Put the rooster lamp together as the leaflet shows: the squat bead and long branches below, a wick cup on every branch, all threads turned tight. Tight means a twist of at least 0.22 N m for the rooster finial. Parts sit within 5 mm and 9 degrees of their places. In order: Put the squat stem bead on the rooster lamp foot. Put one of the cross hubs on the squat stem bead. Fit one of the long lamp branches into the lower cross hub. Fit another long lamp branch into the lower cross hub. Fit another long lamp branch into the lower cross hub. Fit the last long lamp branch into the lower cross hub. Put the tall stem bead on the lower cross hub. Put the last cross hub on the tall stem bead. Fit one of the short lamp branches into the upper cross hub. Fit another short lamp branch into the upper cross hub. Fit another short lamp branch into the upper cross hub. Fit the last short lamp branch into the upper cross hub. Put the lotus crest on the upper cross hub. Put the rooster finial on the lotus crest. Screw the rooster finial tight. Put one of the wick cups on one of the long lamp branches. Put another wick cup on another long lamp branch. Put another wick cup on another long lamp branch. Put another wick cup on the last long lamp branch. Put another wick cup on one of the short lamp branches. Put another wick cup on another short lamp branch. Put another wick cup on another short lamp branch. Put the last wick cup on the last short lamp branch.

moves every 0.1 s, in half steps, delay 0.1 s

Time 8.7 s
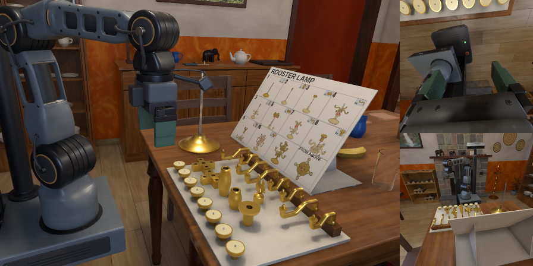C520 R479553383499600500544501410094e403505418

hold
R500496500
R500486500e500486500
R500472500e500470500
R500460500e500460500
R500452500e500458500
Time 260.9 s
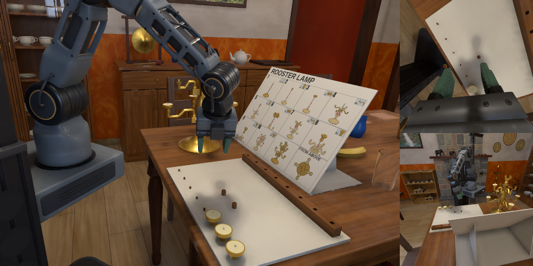C520 R511576419497594533600501506055e446479422

R502556414498498500500
R502556414
R503554422498498500500
R503550432498498498500
R503542450498498498500
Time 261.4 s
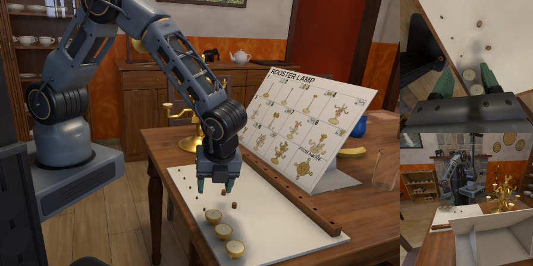C520 R511592394496595532600501509055e457491407

R501530470498498500500
R499518486
hold
hold
hold
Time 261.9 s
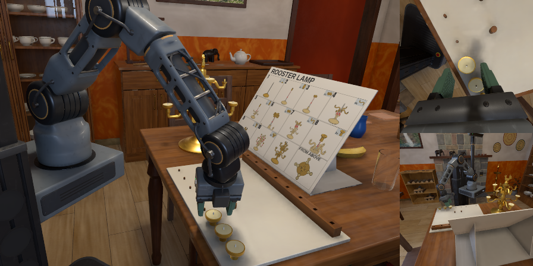C520 R511598388496595531600500510055e459494404

hold
hold
R502512502
R502524504
R501532506
R499534506
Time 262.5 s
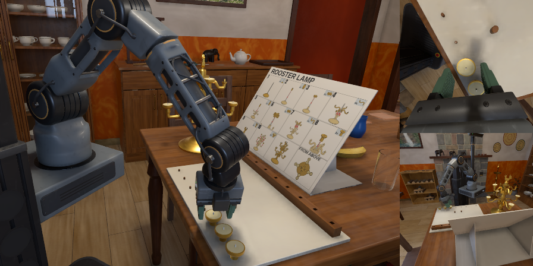C520 R512603389496595531600501510055e461496403

R500528504
R500518502500500500460
R500508502500500500460
R500504502500500500460
hold
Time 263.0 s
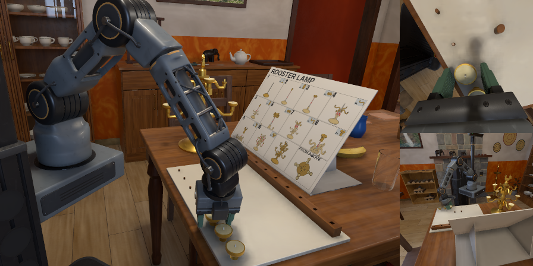C520 R512607390496595531600501510055e463498402

hold
R500500500500500500460
R500500500500500500490
R500500500500500500490
R500500500500500500490
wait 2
R502486502
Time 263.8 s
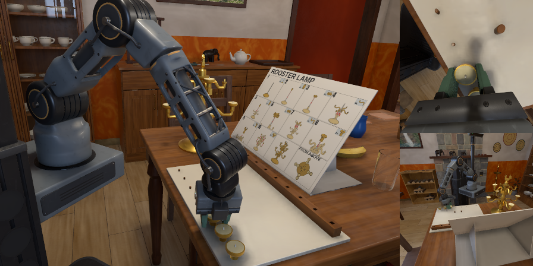C520 R511607390496595532600501510038e463498402

R503470510
R513456533
R523448558
R527446575
R528448583
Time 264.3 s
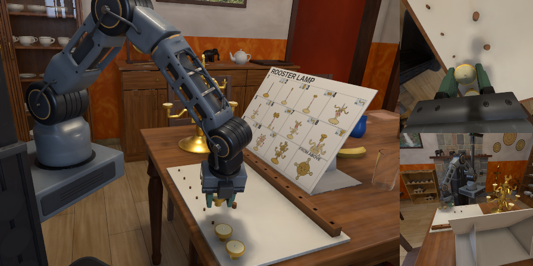C520 R515597399496595531600501510038e460493408

R528448587
R524450589
R522450588502502498500
R521452590502504500500
R519452590500512500500
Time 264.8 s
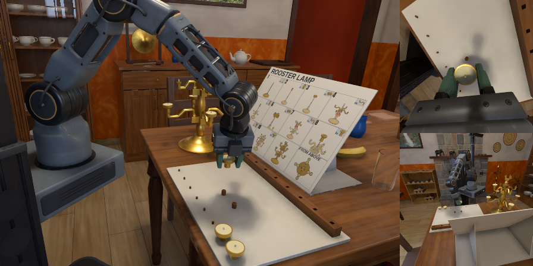C520 R522583423497595531600500509038e457486421

R517452590500522500500
R515452592500526500500
R515454592500526500500
R513454592500524500500
R511454592500524500500
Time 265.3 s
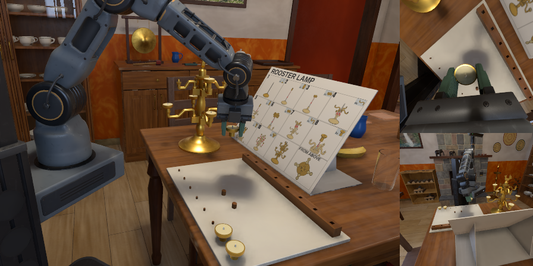C520 R527570448503595530599501488038e452482432

R509454593502526500500
R509454593502526500500
R505454593500524500500
R503456593500526500500
R501456593500526500500
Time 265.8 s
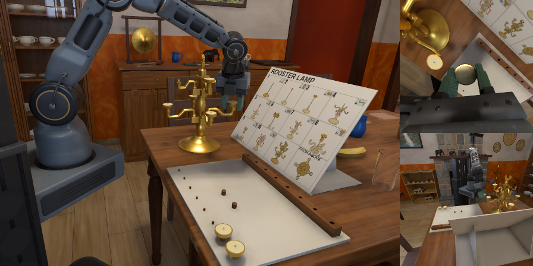C520 R529557477511595528592501462038e447480442

R499456592500526500500
R497456594500526500500
R495458594502524502500
R493460594502524502500
R491462594500526500500
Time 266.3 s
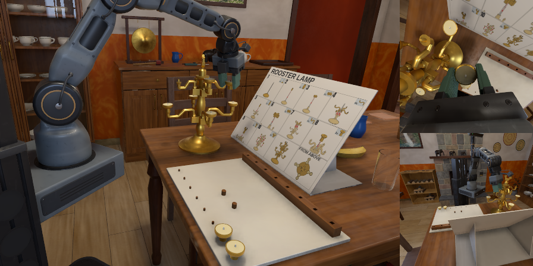C520 R528546500516596524582501443038e446481450

R488468585500524500500
R489476571502520500500
R491488551502514500500
R493496531500508500500
R497500514
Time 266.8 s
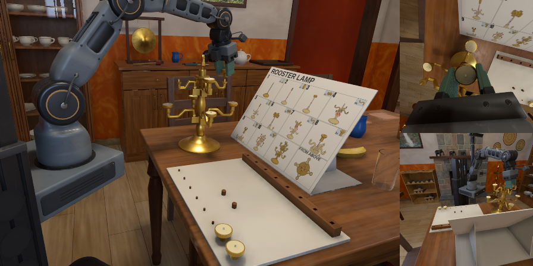C520 R526540519520596521570501429038e447485459

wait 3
R500500500
hold
hold
R500502500
R500506500
R500508500
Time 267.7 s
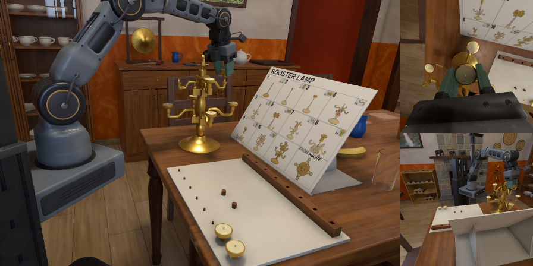C520 R525540520520596521570501428038e447485460

R500508500
R500510500
R500510500
R500510500
R500512500
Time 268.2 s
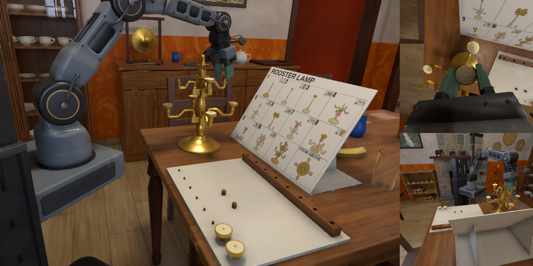C520 R526543520520596521570501428038e448485460

R500510500
R500508500
hold
R500502500
hold
hold
R500502500500500500514
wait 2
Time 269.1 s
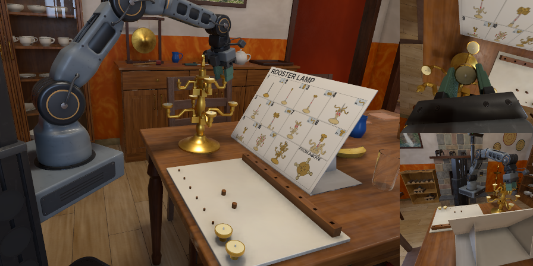C520 R526545520520596521570501428038e448486460

hold
hold
hold
R498492498
R496480496
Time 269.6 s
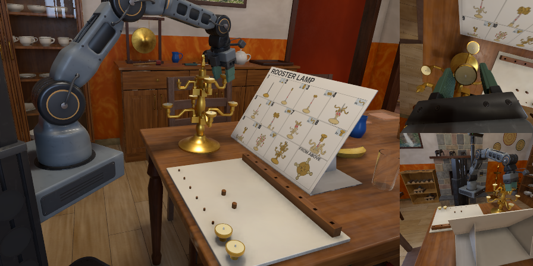C520 R525544520520596521570501428052e448485460

R495464485500504500500
R495452471500514500500
R499456448500524500503
R508470420500530500500
R513484405500534500500
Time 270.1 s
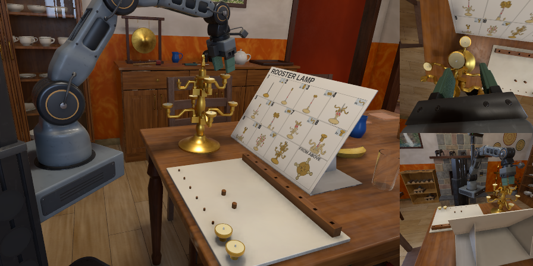C520 R525534508523596517557501418052e443480454

R514498401500536500500
R512508399498536500500
R510516398498534500500
R508520400500534500500
R505524402500536500500
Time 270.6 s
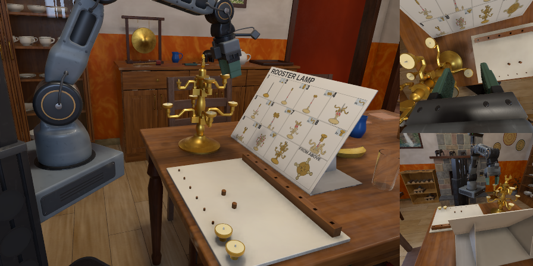C520 R528536483528596510530501405055e438476446

R505528402498536500500
R503530402498536500500
R501534404498536500500
R499536405498534500500
R497538405500534500500
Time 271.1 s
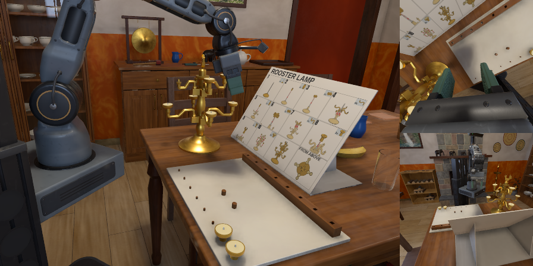C520 R528546454529596498493500400055e435474438

R495540407500536500500
R493542407498536500500
R493544409498536500500
R491546411498536500500
R490548413498534500500
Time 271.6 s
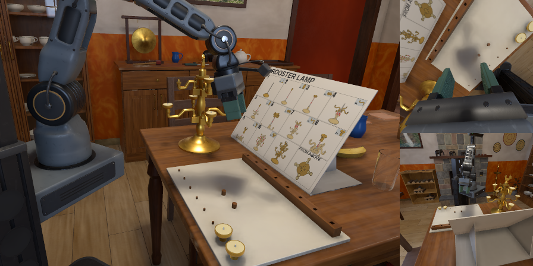C520 R527556431527596489463500407055e436474433

R488550412498534500500
R486552412498536498500
R484554416500536500500
R484556418500536500500
R482560420498536500500
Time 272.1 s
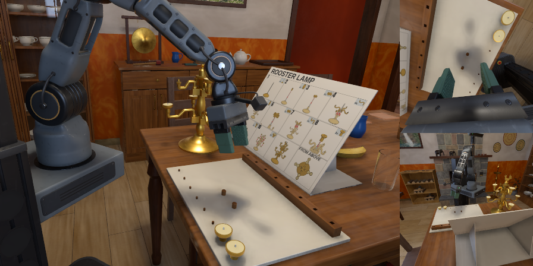C520 R523571407522595480434500425055e441476428

R481560422498534500500
R481562424498534500500
R481566428498536500500
R482564438498532500500
R485560450498528500500
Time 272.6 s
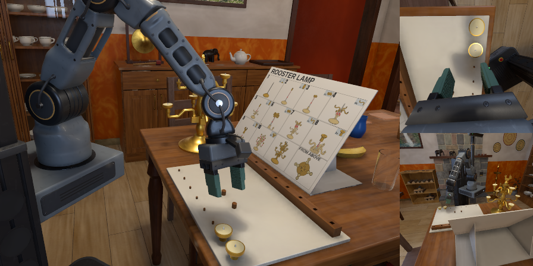C520 R517588386514595473413499451055e450482419

R489550465500522500500
R494536479500514500500
R497520492498508500500
hold
hold
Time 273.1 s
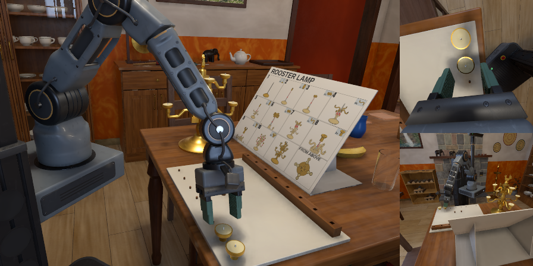C520 R515598379510595470406499465055e457488414

hold
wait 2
R502512498
R504524496
R504532496
R500534496
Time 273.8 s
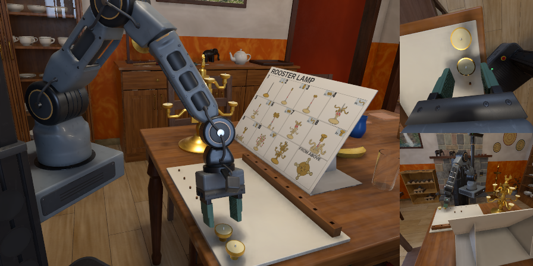C520 R516602379510595470406499465055e460491413

R500528496
R500518498500500498460
R500508500500500500460
R500504500500500500460
R500502500500500500460
